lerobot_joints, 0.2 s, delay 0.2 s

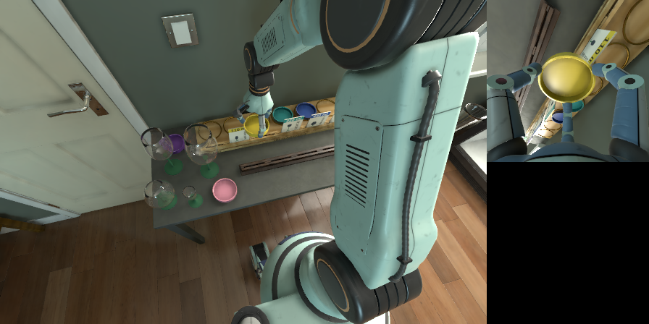R joints -5 23 106 -1 45 6, 461 43 162, -1 0 -100, 100 0 -1, 85, tips 0 -52 147, 43 24 146, -43 25 146. Torso joints 286. Base. Head -14 62. Camera 34 195 717, 45 -11 -88, -24 -97 0
{"j1.pos": -5.2, "j2.pos": 23.2, "j3.pos": 105.8, "j4.pos": -0.9, "j5.pos": 44.7, "j6.pos": 5.9, "grip.pos": 60, "thumb_x.pos": 0.0, "thumb_y.pos": -52.4, "thumb_z.pos": 146.5, "index_x.pos": 42.8, "index_y.pos": 23.9, "index_z.pos": 146.4, "middle_x.pos": -43.3, "middle_y.pos": 24.8, "middle_z.pos": 146.5, "t1.pos": 285.8, "forward.pos": 0.0, "left.pos": 0.0, "turn_left.pos": 0.0, "pan.pos": -13.8, "tilt.pos": 62.2}

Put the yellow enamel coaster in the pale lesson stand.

{"j1.pos": -8.4, "j2.pos": 33.4, "j3.pos": 85.9, "j4.pos": -1.1, "j5.pos": 54.0, "j6.pos": 9.0, "grip.pos": 49, "thumb_x.pos": 0.0, "thumb_y.pos": -36.2, "thumb_z.pos": 144.7, "index_x.pos": 21.7, "index_y.pos": 12.2, "index_z.pos": 142.4, "middle_x.pos": -21.6, "middle_y.pos": 12.4, "middle_z.pos": 141.6, "t1.pos": 285.8, "forward.pos": 0.1, "left.pos": 0.1, "turn_left.pos": 0.0, "pan.pos": -13.6, "tilt.pos": 62.2}
